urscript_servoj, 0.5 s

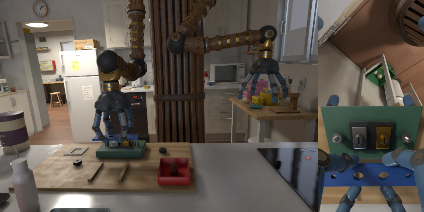R joints 3 7 3 95 0 -101 -48, 590 -294 959, 1 0 -100, 75 66 1, 61, tips 0 -41 178, 41 -2 178, -1 40 178, -41 1 178. L joints -64 47 130 132 -34 -96 9, 338 381 1044, 0 0 -100, 0 -100 0, 195, tips 0 110 179, 110 0 179, 0 -110 179, -110 0 179. Torso joints 665. Camera 1289 -91 1231, -97 -4 -22, -3 100 -5
servoj([0.0555, 0.1156, 0.0509, 1.6531, -0.0075, -1.7550, -0.8337]) # right
rq_move(176) # right
set_thumb([0.000, -0.041, 0.178]) # right
set_index([0.041, -0.002, 0.178]) # right
set_middle([-0.001, 0.040, 0.178]) # right
set_ring([-0.041, 0.001, 0.178]) # right
servoj([-1.1168, 0.8220, 2.2639, 2.2982, -0.6018, -1.6728, 0.1618]) # left
rq_move(0) # left
set_thumb([0.000, 0.110, 0.179]) # left
set_index([0.110, 0.000, 0.179]) # left
set_middle([0.000, -0.110, 0.179]) # left
set_ring([-0.110, 0.000, 0.179]) # left
set_torso([0.665])

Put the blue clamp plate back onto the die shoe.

servoj([0.0548, -0.0034, 0.0501, 1.7600, -0.0002, -1.7536, -0.8308]) # right
rq_move(195) # right
set_thumb([0.000, -0.034, 0.176]) # right
set_index([0.032, 0.004, 0.175]) # right
set_middle([0.002, 0.030, 0.175]) # right
set_ring([-0.031, -0.005, 0.174]) # right
servoj([-1.1161, 0.8217, 2.2613, 2.2952, -0.6035, -1.6714, 0.1643]) # left
